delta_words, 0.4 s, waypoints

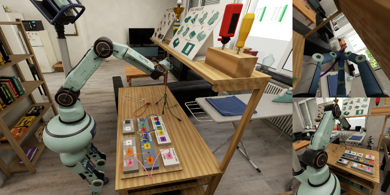R 178 303 1079, 44 0 90, 78 -50 -38, 3, tips 0 -12 145, 3 2 142, -11 7 145. Base. Camera 1580, 0 50 87, 100 0 0

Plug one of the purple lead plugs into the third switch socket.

R left 27 up 5 away 112 ccw 4 close 3t499515491i499499499m518483485 B500500500
